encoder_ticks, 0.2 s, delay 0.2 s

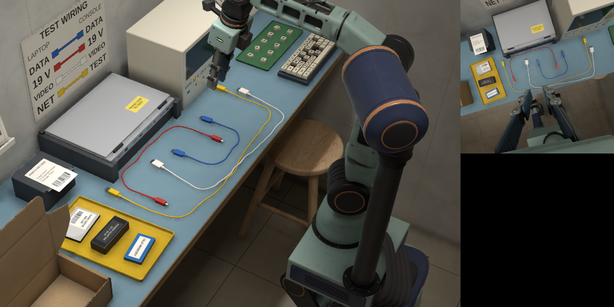R joints -23 -10 -20 91 -5 85 4, 411 -11 344, 22 -1 -98, -2 -100 1, 29. Torso joints 202. Base. Camera -295 1242 1412, 34 -65 -68, -87 -49 4
1787,1940,1820,3087,1995,3017,2094,29,202,0,0,2048

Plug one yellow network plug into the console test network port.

1848,1963,1711,3126,2034,2896,1922,29,202,0,0,2048
